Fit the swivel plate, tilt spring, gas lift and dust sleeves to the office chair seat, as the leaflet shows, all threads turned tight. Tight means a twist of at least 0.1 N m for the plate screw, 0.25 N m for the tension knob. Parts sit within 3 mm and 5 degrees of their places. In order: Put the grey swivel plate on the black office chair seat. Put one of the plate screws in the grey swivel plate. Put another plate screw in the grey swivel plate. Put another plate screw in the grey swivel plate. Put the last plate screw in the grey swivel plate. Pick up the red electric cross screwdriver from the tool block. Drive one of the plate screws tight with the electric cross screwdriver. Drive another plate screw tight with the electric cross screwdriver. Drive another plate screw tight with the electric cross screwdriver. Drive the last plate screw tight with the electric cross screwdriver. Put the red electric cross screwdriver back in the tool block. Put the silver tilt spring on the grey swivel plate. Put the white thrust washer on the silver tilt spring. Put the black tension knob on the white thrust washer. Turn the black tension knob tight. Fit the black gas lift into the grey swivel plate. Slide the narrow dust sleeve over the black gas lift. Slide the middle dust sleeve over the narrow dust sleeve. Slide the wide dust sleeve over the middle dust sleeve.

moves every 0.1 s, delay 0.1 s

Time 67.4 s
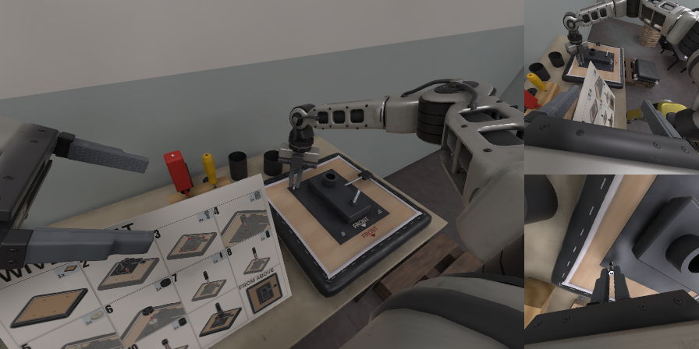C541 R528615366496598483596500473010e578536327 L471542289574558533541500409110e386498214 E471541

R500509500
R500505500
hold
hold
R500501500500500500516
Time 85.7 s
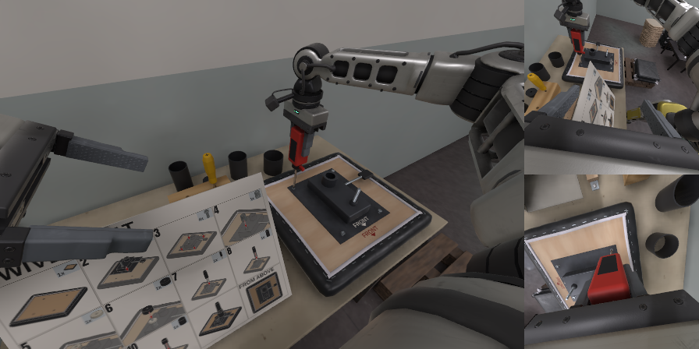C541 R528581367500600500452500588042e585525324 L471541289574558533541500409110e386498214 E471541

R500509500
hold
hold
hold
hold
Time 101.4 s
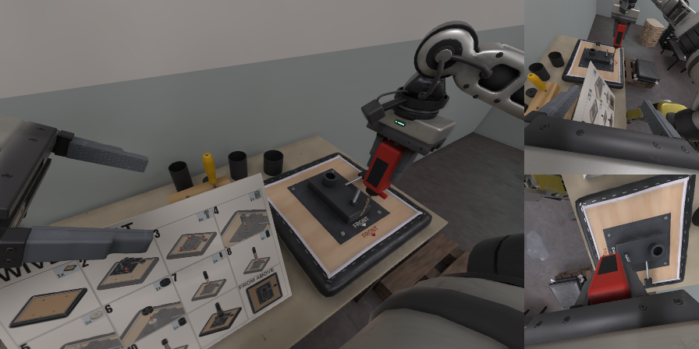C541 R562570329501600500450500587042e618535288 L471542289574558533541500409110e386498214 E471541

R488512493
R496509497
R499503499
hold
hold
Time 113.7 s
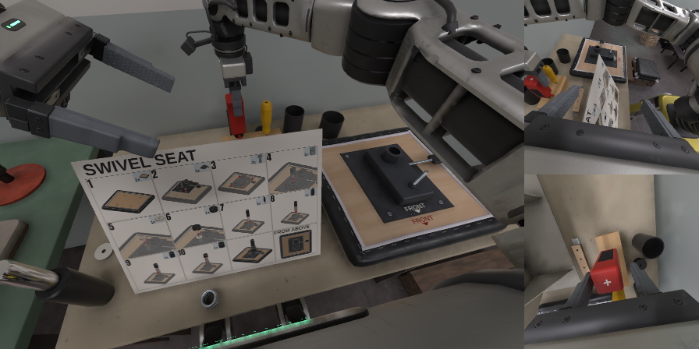C552 R485578367500600500479500598064e538523318 L471536301581558511513500401110e380502243 E488552

R500470497500500500482 L440494512e491515481
R498472482500498500500 L440495512e494512487
R497473466500496500500 L443495512e497507492
R497473456500495500500e524476500 L455496509
R496471452499494500500 L468496507
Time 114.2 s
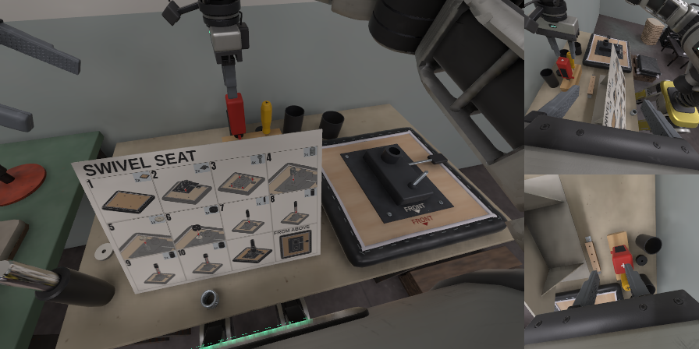C552 R484562357500600501475499597046e543513317 L440533308581557511513500401110e375510233 E488552

R495471450499494500500 L482499504
R495472449499495500500
R496477448499494500500
R495484446499493500500
R494495444499493500500
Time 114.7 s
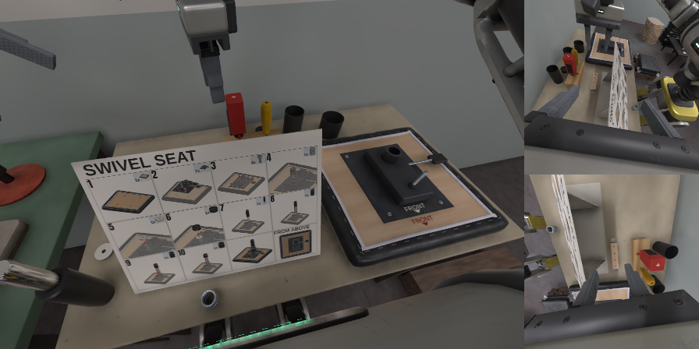C552 R482548329500600501464499593046e552502315 L433532309581558510513500401110e375510233 E488552

R494507444499493500500
R495519447499493500500
R495530452500493500500e491503501
R495538458500494500500
R496543461499494500500 L500500500
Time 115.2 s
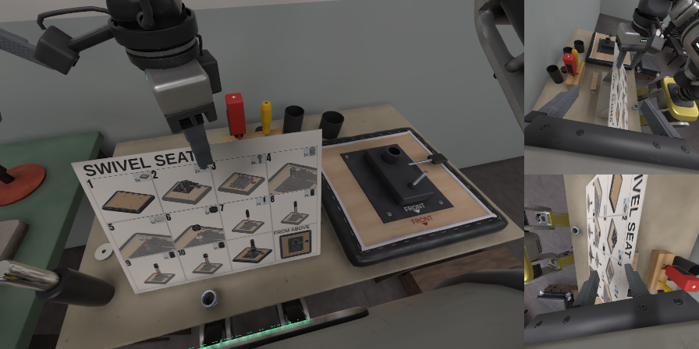C552 R479557301500600501452499588046e550500314 L433532309581558510513500401110e375510233 E488552

R497545464499494500500
R497545465499494500500
R497545465499495500500
R497545465500495500500
R496545465500494500500
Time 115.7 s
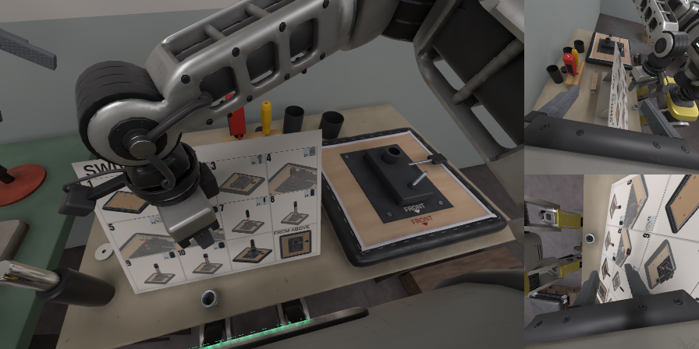C552 R477582281500600500443500582046e540509316 L433532309581558510513500401110e375510233 E488552

R497545466500494500500
R497546468500495501500
R497545471500495501500e471523490
R498538482500495500500
R500529494500497500500
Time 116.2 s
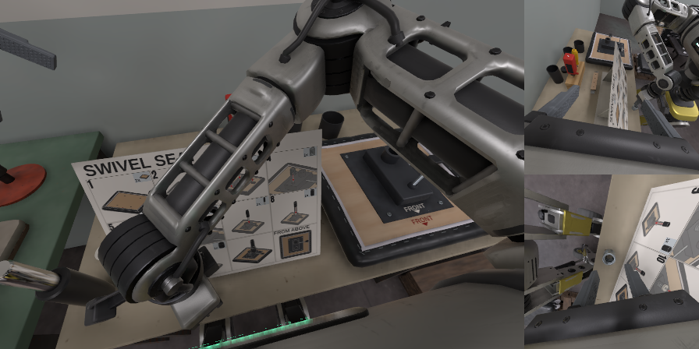C552 R475607264500600500434500575046e523522312 L433532309581558510513500401110e375510233 E488552

R500516499
R500505500
hold
hold
R500516501499499500500e501513500 Le500501500
R501531501e504533501
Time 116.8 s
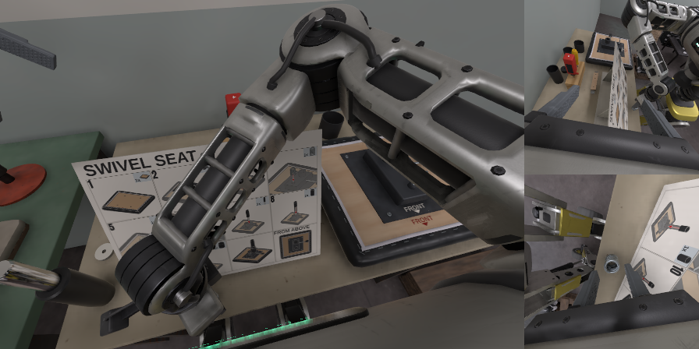C552 R475613263500600500433500574046e520527311 L433532309581558510513500401110e375510233 E488552

R501529501500500500500e507537501
R500519501e507528500
R500510500e503515499
Re501504500
hold
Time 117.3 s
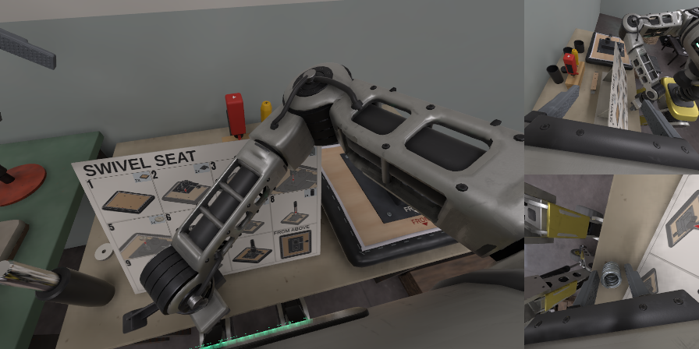C552 R475625264500600500433500574046e522541311 L433532309581558510513500401110e375510233 E488552

R500500500500500500460
R500500500500500500460
R500500500500500500466
hold
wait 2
R500481500
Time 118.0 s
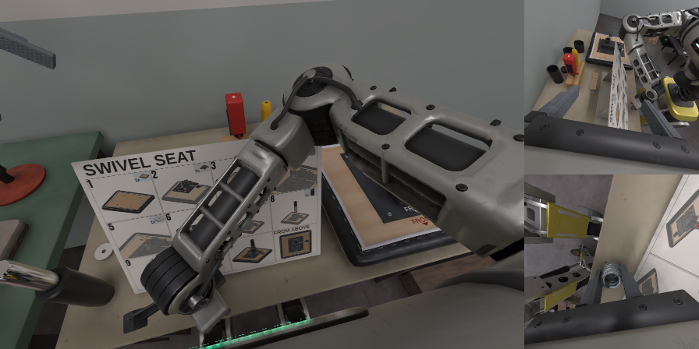C552 R475625264500600500433500574031e522541311 L433532309581558510513500401110e375510233 E488552

R500461500
R502449501
R506444503
R515445507
R525449512
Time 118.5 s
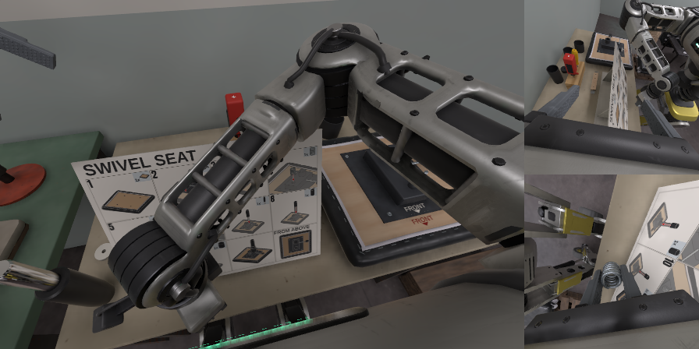C552 R477604264499600500433500574031e526529314 L433532309581558510513500401110e375510233 E488552

R533454517
R538459519
R541461520
R542461520
R541461520
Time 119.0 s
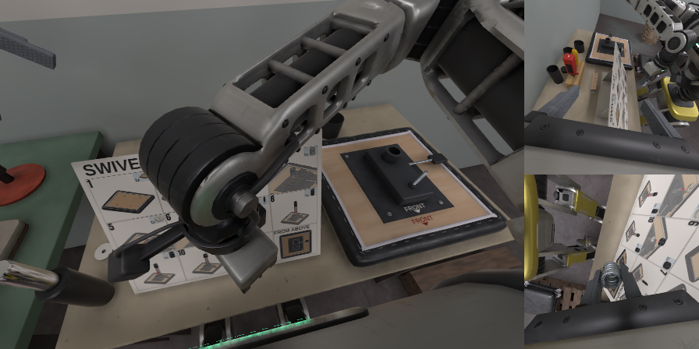C552 R495579273499600500433499574031e550515319 L433532309581558510513500401110e375510233 E488552

R541461521
R543462521
R544465522
R547470523
R549476524e562506466
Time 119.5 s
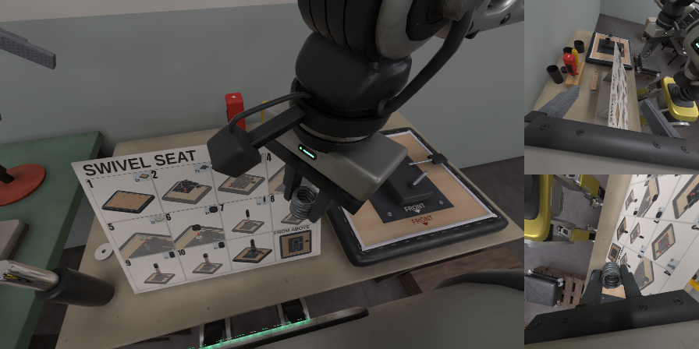C552 R518558284499600500433499574031e585509311 L433532309581558510513500401110e375510233 E488552

R552484526
R553492527
R554503527
R554511527
R552519525
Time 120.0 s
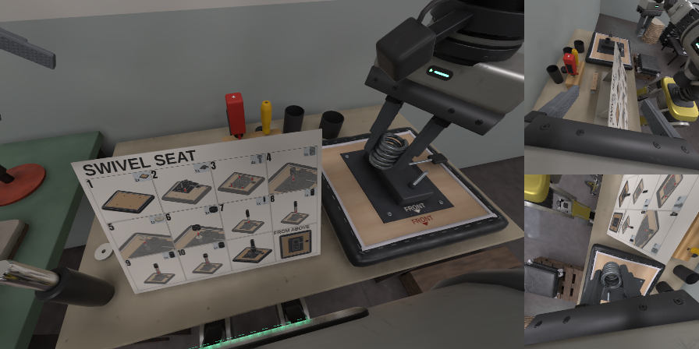C552 R546551298499600500433499574031e615518290 L433532309581558510513500401110e375510233 E488552

R550525525
R549530524
R548532524
R547533523
R547533523
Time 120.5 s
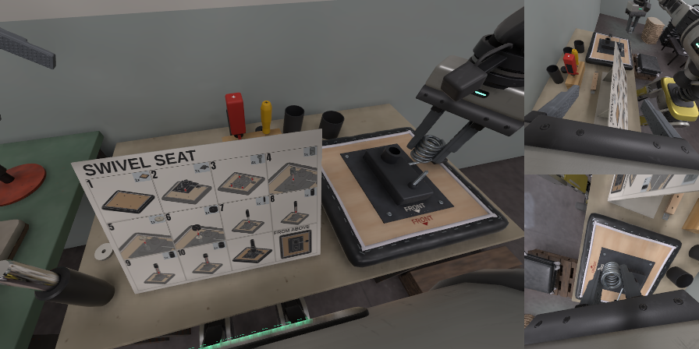C552 R573565311499600500433500574031e627527267 L433532309581558510513500401110e375510233 E488552

R547532523
R543530521
R530528514
R516524507
R507514502
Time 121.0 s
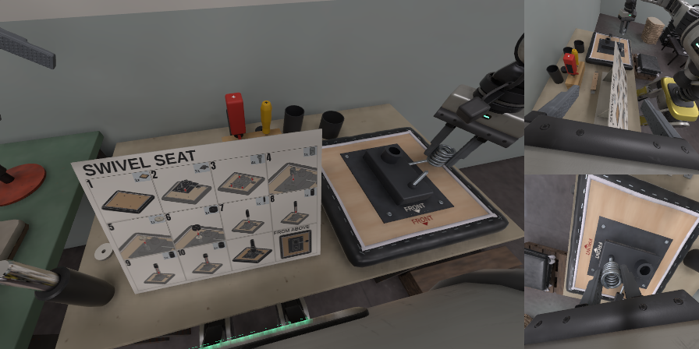C552 R595581322499600500433500574031e629528258 L433532309581558510513500401110e375510233 E488552

hold
hold
hold
R500516501
R501531501
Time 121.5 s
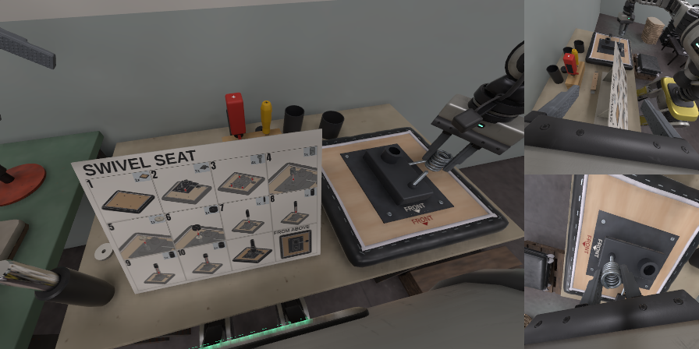C552 R596585323500600500433500574031e629528258 L433532309581558510513500401110e375510233 E488552

R501536501
R500534500
R500527500
R500518500
R500509500
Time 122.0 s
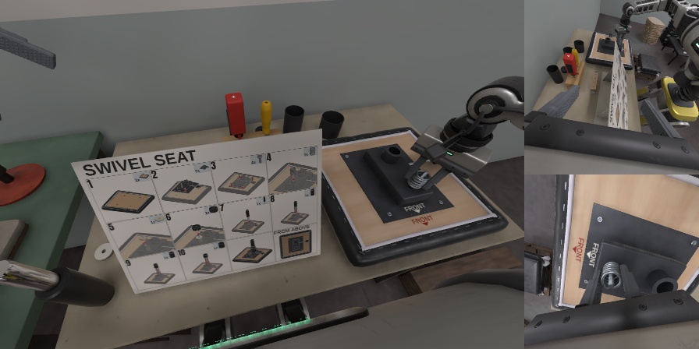C552 R597603323500600500433500574031e629529261 L433532309581558510513500401110e375510233 E488552

hold
hold
R500500500500500500513
hold
hold
hold
